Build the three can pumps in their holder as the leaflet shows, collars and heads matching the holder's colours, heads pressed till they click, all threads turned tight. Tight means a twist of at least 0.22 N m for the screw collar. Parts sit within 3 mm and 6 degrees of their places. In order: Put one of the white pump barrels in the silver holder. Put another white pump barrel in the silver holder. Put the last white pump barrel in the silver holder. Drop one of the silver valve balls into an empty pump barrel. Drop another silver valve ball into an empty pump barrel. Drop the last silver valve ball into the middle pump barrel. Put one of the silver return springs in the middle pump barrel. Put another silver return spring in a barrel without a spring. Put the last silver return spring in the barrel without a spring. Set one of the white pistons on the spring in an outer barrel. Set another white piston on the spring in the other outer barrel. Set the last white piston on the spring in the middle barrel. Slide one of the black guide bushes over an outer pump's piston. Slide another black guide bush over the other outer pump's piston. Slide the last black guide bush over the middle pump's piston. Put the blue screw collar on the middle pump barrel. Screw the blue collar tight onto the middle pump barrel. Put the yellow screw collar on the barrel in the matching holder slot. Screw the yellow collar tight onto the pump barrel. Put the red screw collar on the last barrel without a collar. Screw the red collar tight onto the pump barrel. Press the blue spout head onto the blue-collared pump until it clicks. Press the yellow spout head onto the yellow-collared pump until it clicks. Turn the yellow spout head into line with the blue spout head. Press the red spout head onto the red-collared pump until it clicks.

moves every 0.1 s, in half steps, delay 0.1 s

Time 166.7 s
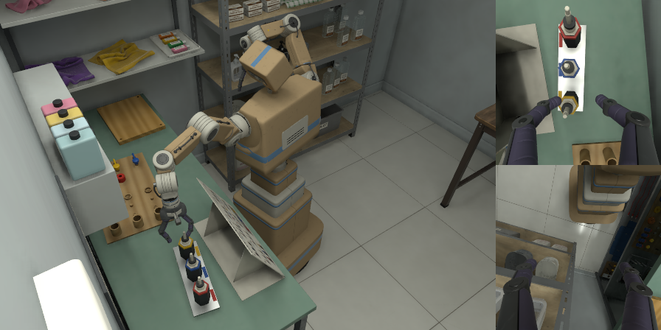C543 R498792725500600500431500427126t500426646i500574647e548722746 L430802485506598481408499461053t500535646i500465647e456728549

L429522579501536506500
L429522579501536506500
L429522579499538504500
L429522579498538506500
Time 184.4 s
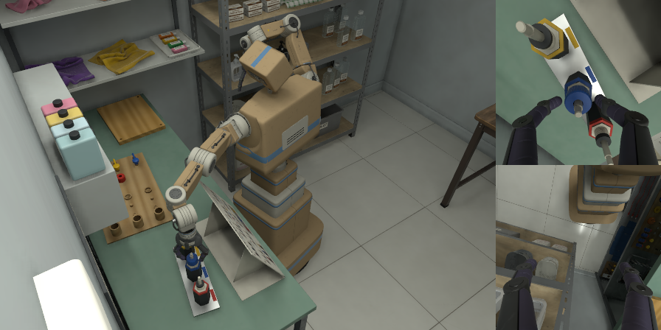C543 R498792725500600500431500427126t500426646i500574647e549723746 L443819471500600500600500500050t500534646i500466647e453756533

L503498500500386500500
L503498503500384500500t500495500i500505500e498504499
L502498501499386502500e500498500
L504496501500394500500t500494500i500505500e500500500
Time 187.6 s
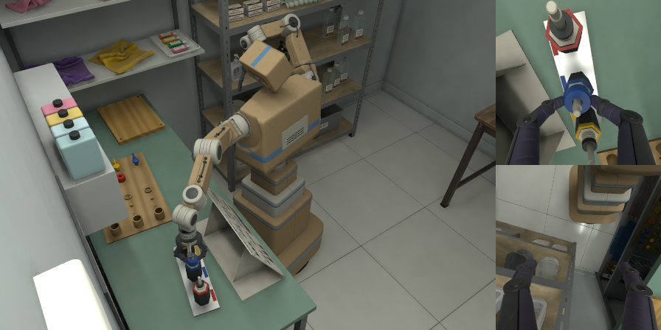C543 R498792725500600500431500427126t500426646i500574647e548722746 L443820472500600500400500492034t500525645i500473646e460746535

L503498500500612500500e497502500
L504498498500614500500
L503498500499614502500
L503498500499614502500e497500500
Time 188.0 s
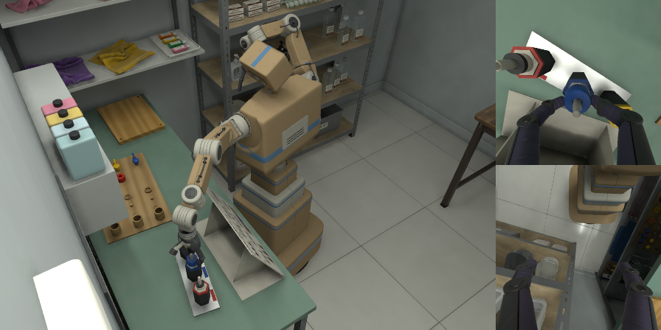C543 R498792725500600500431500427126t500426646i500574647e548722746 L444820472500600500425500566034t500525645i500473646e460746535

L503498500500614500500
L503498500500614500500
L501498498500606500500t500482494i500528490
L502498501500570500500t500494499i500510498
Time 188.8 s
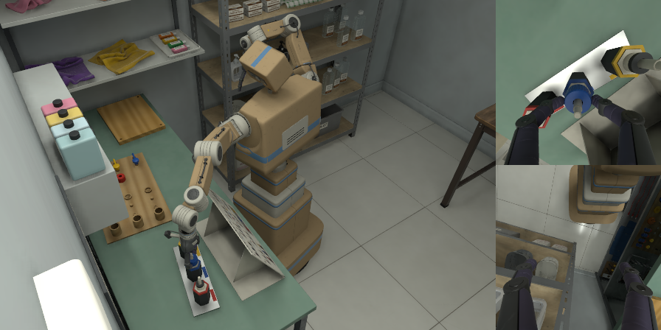C543 R498792725500600500431500427126t500426646i500574647e548722746 L444821471500600500517500599041t500528646i500471647e460747535

Li500496500
Lt500503500
hold
hold
L503498500499458502500
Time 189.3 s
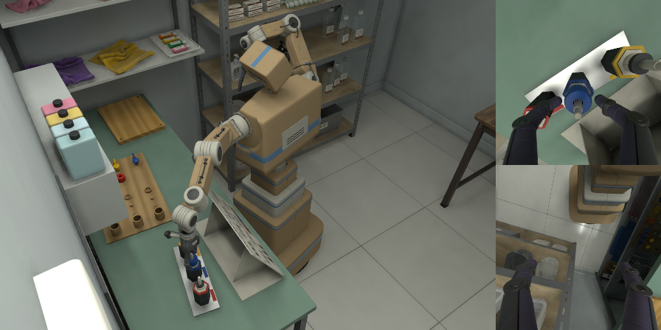C543 R498792725500600500431500427126t500426646i500574647e548723746 L443821471500600500517500599051t500534646i500467647e460747535

L503498500499414502500
L502496501500392500500
L502496501500392500500
L503498503500392500500
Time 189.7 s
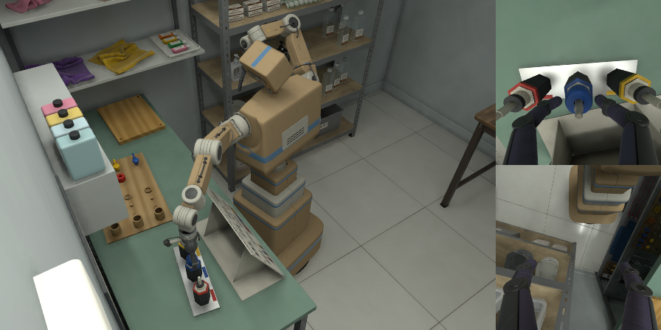C543 R498792725500600500431500427126t500426646i500574647e549723746 L443821471500600500459500591051t500534646i500466647e460746535

L504498501500392500500
L503496500500390500500
L502496501500390500500
L502498501501392498500
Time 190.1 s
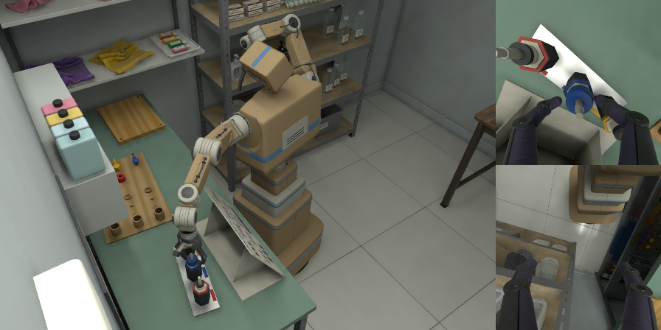C543 R498792725500600500431500427126t500426646i500574647e549723746 L444820471499600500406499535051t500534646i500466647e460746535

L502498501501392498500
L502498501500392500500e485526493
L503496500500390500500
L502498501500390500500
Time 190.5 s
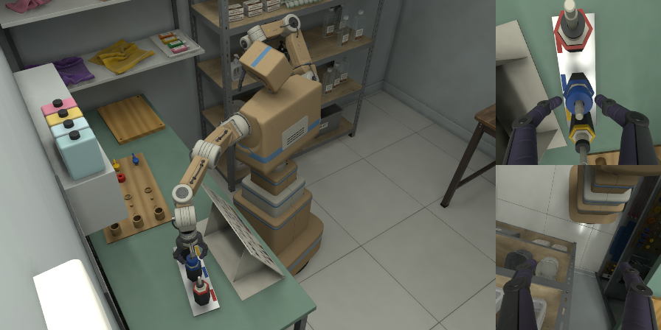C543 R498792725500600500431500427126t500426646i500574647e549723746 L443820471499600500409499459051t500534646i500466647e458749535

L502498501501392498500
L503498503501394498500
L504498501500394500500
L504498501500390500500e490520497
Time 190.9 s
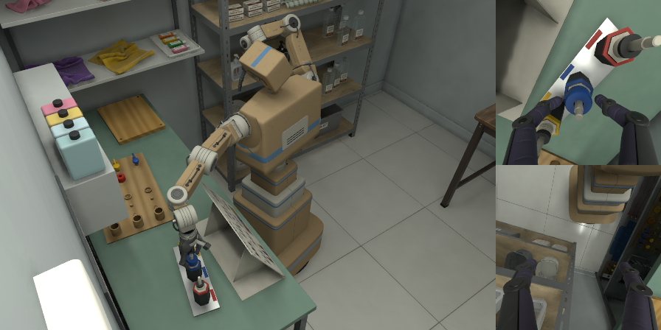C543 R498792725500600500431500427126t500426646i500574647e549723746 L443821471500600500465500406051t500534646i500466647e455755533

L503498503501392498500e494508498
L503496503501392498500e497500500
L502498501500390500500e497502500
L502498501500390500500e498506499
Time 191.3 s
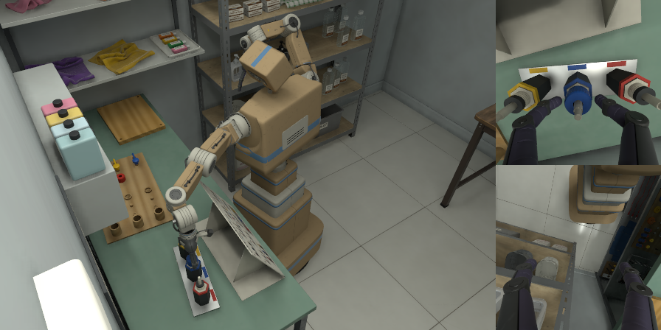C543 R498792725500600500431500427126t500426646i500574647e549722746 L444821471500600500541500409051t500534646i500466647e453757533

L503498503502390501500e500502500
L504496501500392500500e500500500
L504496501500390500500e500500500
L503498500500392500500e498504499
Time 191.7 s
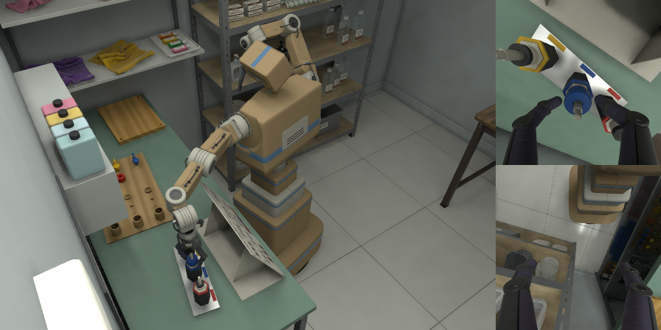C543 R498792725500600500431500427126t500426646i500574647e549722746 L443820471500600500594500465051t500534646i500466647e453757533

L502498501500392500500e500500500
L502498501500390500500e500500500
L503496503499392502500t500495500i500505500
L504496501500390503500e498506499
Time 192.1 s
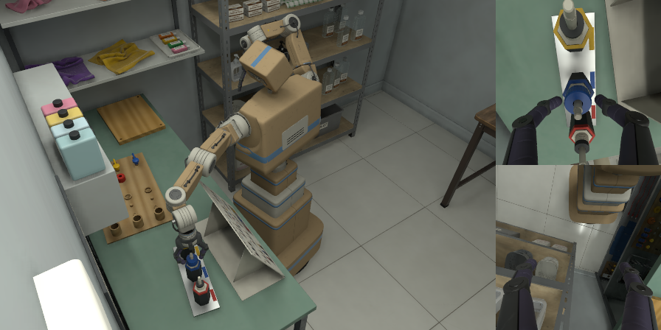C543 R498792725500600500431500427126t500426646i500574647e549723746 L443821471500600500591500541050t500534646i500467647e453757533

L504498501502396501500t500495500i500505500e501502498
L504498501500436500500t500495500i500505500
L502498501500474500500t500495500i500505500
Lt500499500i500502500
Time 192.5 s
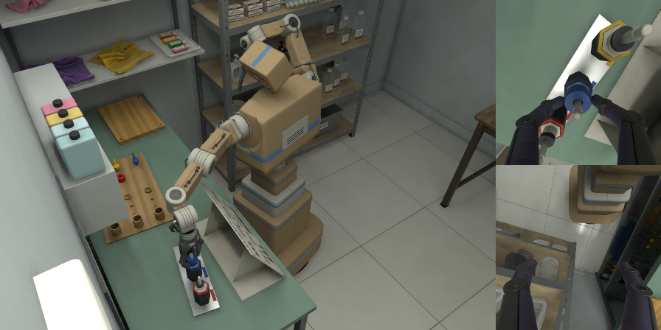C543 R498792725500600500431500427126t500426646i500574647e548722746 L444821471500600500553500585039t500528646i500472647e453757533

Lt500490497i500514496
L502498501500508500500t500481493i500527490
L502498501500546500500t500475490i500534485
L503498503500588500500t500477491
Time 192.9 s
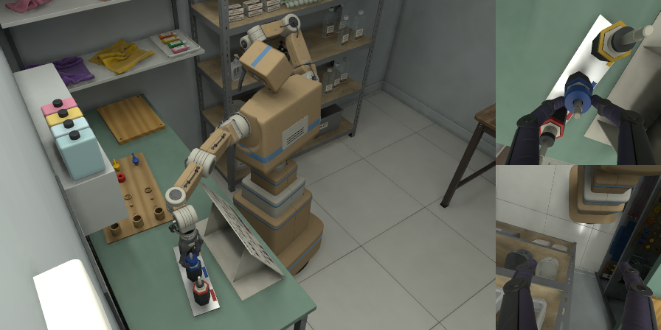C543 R498792725500600500431500427126t500426646i500574647e548722746 L443821471500600500557500582035t500526646i500474646e453758533

L503498503499610502500t500476491i500535485
L502498501499614502500
L502498501500616500500
L503496503500616500500
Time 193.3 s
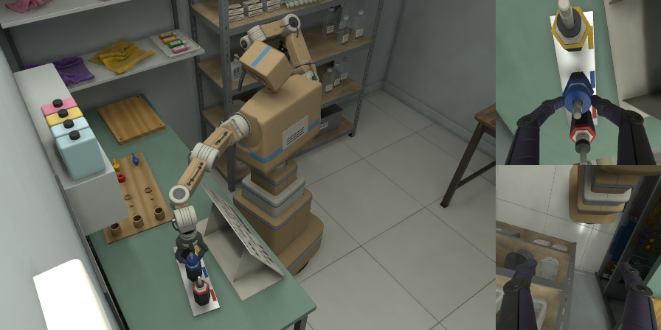C543 R498792725500600500431500427126t500426646i500574647e548722746 L444821471500600500596500530035t500525645i500474646e456752534

L503498503500612500500
L503498503500612500500
L503498503502614501500
L503498503502616501500
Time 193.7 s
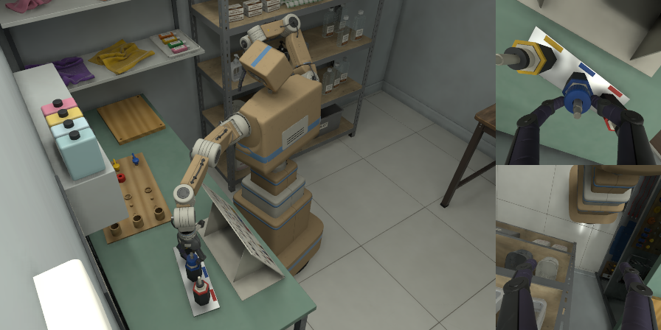C543 R498792725500600500431500427126t500426646i500574647e549722746 L443821471500600500581500441034t500525645i500474646e459747535

L504498501499614502500
L504498501499616502500
L506498502500612500500
L504498501500614500500
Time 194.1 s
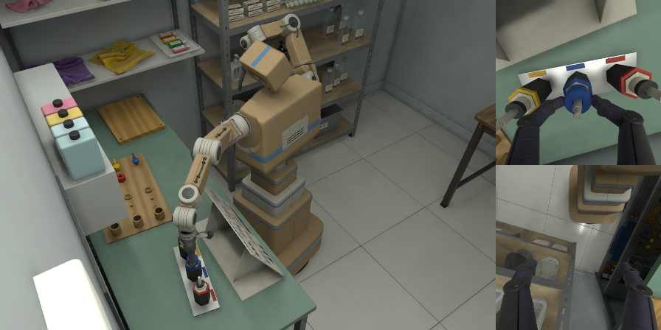C543 R498792725500600500431500427126t500426646i500574647e549722746 L443821471500600500511500401034t500525645i500474646e460746535

L504498501500614500500
L504498501500614500500
L506498499500614500500e500502500
L506498499500616500500
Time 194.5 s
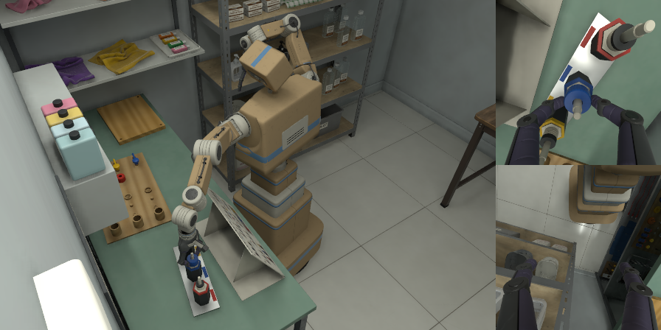C543 R498792725500600500431500427126t500426646i500574647e549722746 L443821471500600500435500424034t500525645i500474646e460746535

L504498501500612500500
L506498499500614500500e500502500
L506498499500614500500
L503498500499614502500
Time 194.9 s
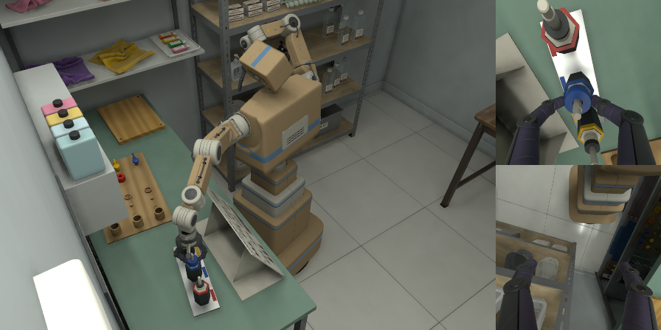C543 R498792725500600500431500427126t500426646i500574647e548722746 L443821472500600500400500495034t500525645i500474646e460746535

L503498500499616502500e500502500
L504498498500614500500
L503498500500618500500e497502500
L503498500500618500500
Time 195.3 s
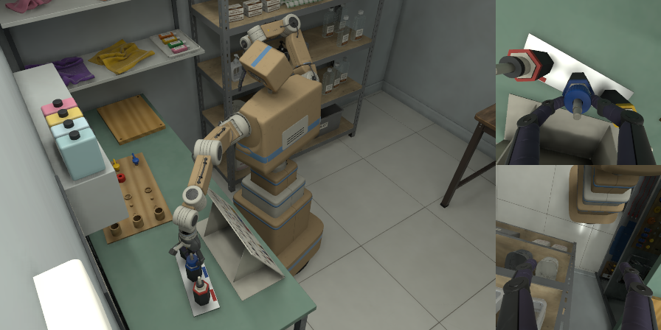C543 R498792725500600500431500427126t500426646i500574647e548722746 L444821472500600500429500570034t500525645i500474646e460746535

L503498500499614502500
L501498498498608499500t500482494i500527490
L500498500500570500500t500494499i500510498
L502498501500528500500t500501500i500499500
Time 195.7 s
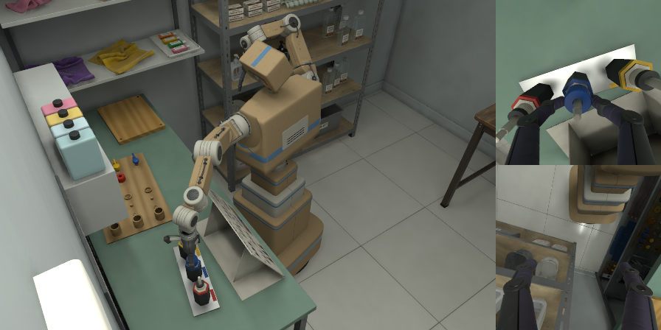C543 R498792725500600500431500427126t500426646i500574647e548722746 L444822471500600500498500600035t500526645i500474646e460747535

L502498501t500503500i500497500
Lt500504500i500495500
Lt500506500i500494500
Li500496500
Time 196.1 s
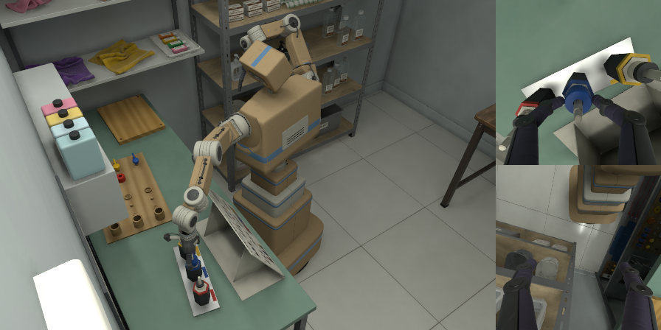C543 R498792725500600500431500427126t500426646i500574647e548722746 L443822471500600500504500600042t500529646i500471646e460747535

hold
hold
hold
L503496500500456500500
L503496500500412500500
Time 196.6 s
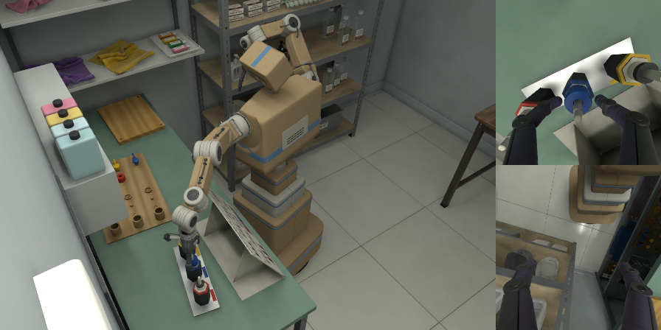C543 R498792725500600500431500427126t500426646i500574647e548722746 L443822471500600500500500600050t500534646i500467646e460747535

L502498501500392500500
L502498501499390502500
L503496500499390502500
L504496501500390500500
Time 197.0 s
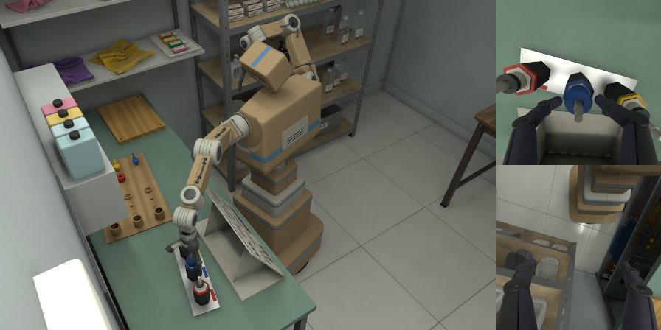C543 R498792725500600500431500427126t500426646i500574647e548722746 L443822471499600500431500572050t500534646i500467646e460746535

L503496500501390498500
L502498501500390500500
L502498501500392500500
L503496503500392500500e487522494
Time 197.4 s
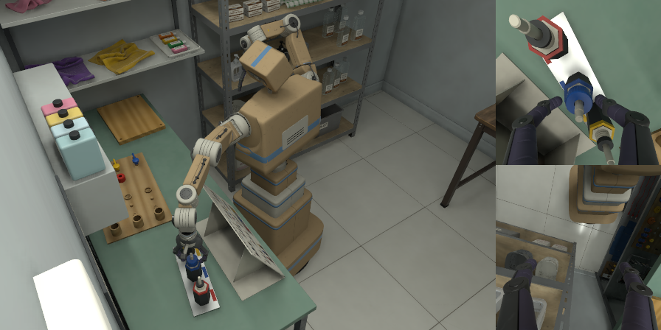C543 R498792725500600500431500427126t500426646i500574647e548722746 L443822471499600500400499501050t500534646i500467646e460747535

L502498501500390500500
L502498501501390498500
L502498501501392498500
L502496501501390498500
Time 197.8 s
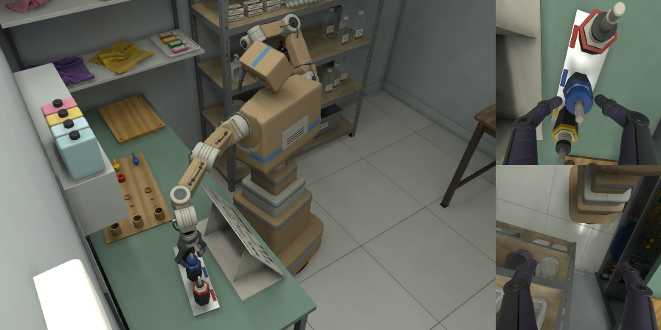C543 R498792725500600500431500427126t500426646i500574647e548722746 L444821471500600500429500429050t500534646i500467646e457751534

L503496503500390500500
L504498501500390500500
L503498503500392500500e491514498
L502498501501390498500e497502500
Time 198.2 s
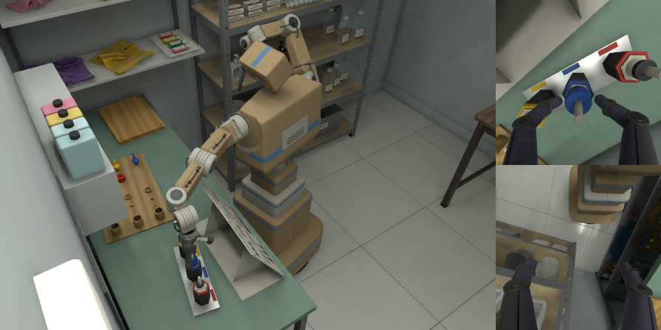C543 R498792725500600500431500427126t500426646i500574647e549722746 L443821471499600500502500400050t500534646i500467646e454757533

L503498503503392500500
L504498501500390500500e498506499
L503496500500388500500e500500500
L503496500500390500500e502494501
